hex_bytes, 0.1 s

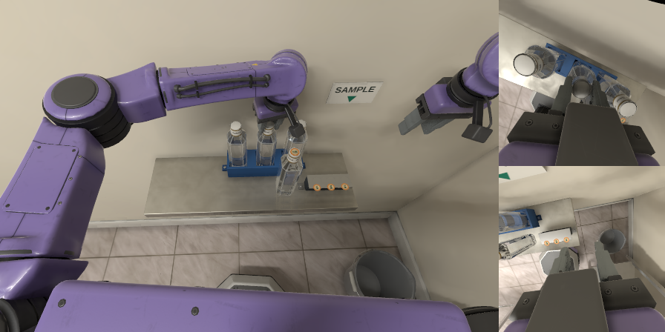R 386 401 352, -1 98 21, 100 0 4, 44. L 53 479 426, -8 96 25, 96 0 29, 33. Base. Head 3 59. Camera 705, 0 85 52, 100 0 0

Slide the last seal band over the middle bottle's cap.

800800800800800800877800800800800800800AD7800800800800800
